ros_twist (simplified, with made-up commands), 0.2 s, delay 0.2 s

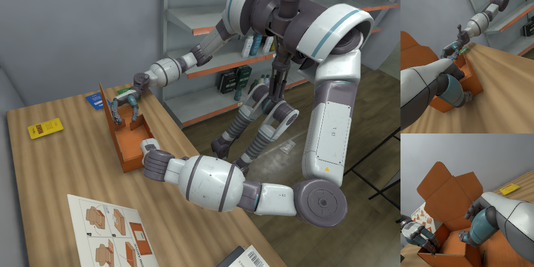R 624 -215 859, 18 93 -31, 97 -13 18, 40, tips 27 31 152, 30 91 154, 7 91 154. L 609 14 819, -3 -20 -98, 9 98 -20, 3, tips 23 -50 151, 30 -73 154, 6 -74 154. Base. Camera 804 499 1562, -45 -51 -73, -83 54 14

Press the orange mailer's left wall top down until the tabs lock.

right_twist: {linear: {x: 0.000, y: 0.000, z: 0.000}, angular: {x: 0.00, y: 0.00, z: 0.00}}
right_gripper: {position: 0.047}
right_thumb: {thumb_x: 0.000, thumb_y: 0.000, thumb_z: 0.000}
right_index: {index_x: 0.000, index_y: 0.000, index_z: 0.000}
right_middle: {middle_x: 0.000, middle_y: 0.000, middle_z: 0.000}
left_twist: {linear: {x: 0.000, y: -0.005, z: -0.011}, angular: {x: 0.34, y: -0.03, z: 0.00}}
left_gripper: {position: 0.000}
left_thumb: {thumb_x: 0.000, thumb_y: 0.000, thumb_z: 0.000}
left_index: {index_x: 0.000, index_y: 0.000, index_z: 0.000}
left_middle: {middle_x: 0.000, middle_y: 0.000, middle_z: 0.000}
cmd_vel: {linear: {x: 0.000, y: 0.000}, angular: {z: 0.00}}
